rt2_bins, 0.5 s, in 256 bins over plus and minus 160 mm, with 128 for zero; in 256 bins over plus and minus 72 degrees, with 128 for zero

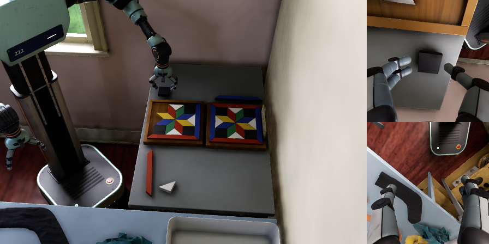R 261 -243 170, 0 0 -100, 0 100 0, 126, tips 0 -75 146, 12 74 147, -12 74 147. L 259 496 50, 1 0 -100, -71 -71 0, 63, tips 0 40 139, 12 -40 141, -12 -40 141. Base. Camera 1350 -403 1402, -48 45 -75, 69 72 -1

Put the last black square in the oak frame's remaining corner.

0 128 128 128 128 128 128 0 128 128 128 128 128 128 128 128 128 123 132 123 128 128 122 128 128 128 128 128 128 128 128 128 128 128 128 128
